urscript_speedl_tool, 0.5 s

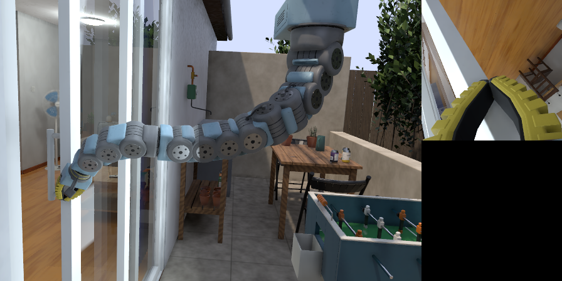R -454 362 1060, -56 72 41, -80 -35 -49, 0. Base. Camera 1327, 1 15 99, 100 -5 0

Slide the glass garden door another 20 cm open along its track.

speedl(in_tool([-0.024, -0.016, 0.012, 0.00, 0.00, 0.00]), a=5)
rq_move(255)
set_base([0.001, 0.000, 0.002])
